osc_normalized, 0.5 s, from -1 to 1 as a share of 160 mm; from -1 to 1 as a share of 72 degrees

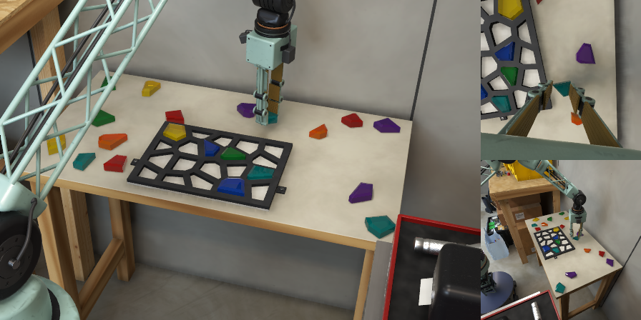R 928 -249 923, 1 0 -100, 95 -30 1, 46. Camera -609 -572 1935, 77 20 -60, 27 -96 2

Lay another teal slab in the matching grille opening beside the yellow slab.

[-0.439, 0.672, 0.079, -0.001, 0.002, -0.008, 0.64]
